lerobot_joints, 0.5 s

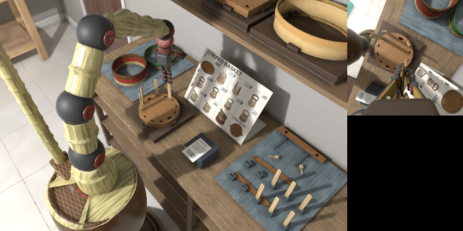R joints -14 8 24 93 -1 53 -99, 569 135 222, 2 -1 -100, 92 39 2, 4. Torso joints 205. Base. Camera -149 -652 1223, 44 47 -77, 70 -71 -3
{"j1.pos": -14.2, "j2.pos": 7.9, "j3.pos": 24.0, "j4.pos": 93.4, "j5.pos": -0.7, "j6.pos": 53.5, "j7.pos": -98.6, "grip.pos": 3, "t1.pos": 205.1, "forward.pos": 0.0, "left.pos": 0.0, "turn_left.pos": 0.0}

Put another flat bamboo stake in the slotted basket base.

{"j1.pos": -18.2, "j2.pos": 10.0, "j3.pos": 24.4, "j4.pos": 91.8, "j5.pos": 0.0, "j6.pos": 52.3, "j7.pos": -95.4, "grip.pos": 0, "t1.pos": 205.1, "forward.pos": 0.0, "left.pos": 0.0, "turn_left.pos": 0.0}
